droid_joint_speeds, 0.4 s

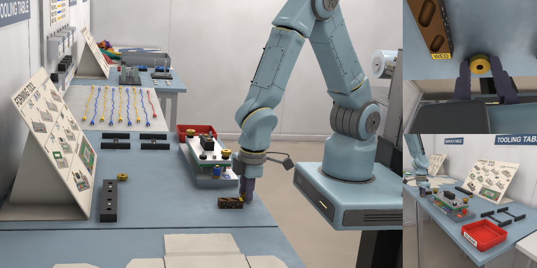R joints -28 32 1 125 -9 26 16, 419 198 19, 0 0 -100, 15 -99 0, 26. Torso joints 511. Base. Camera 748 1255 480, -18 -94 -27, -98 17 7

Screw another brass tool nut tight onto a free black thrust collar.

[0.02, -0.06, 0.01, -0.01, -0.03, 0.08, -0.04, 1.00, 0.000, 0.000, 0.000, 0.000]
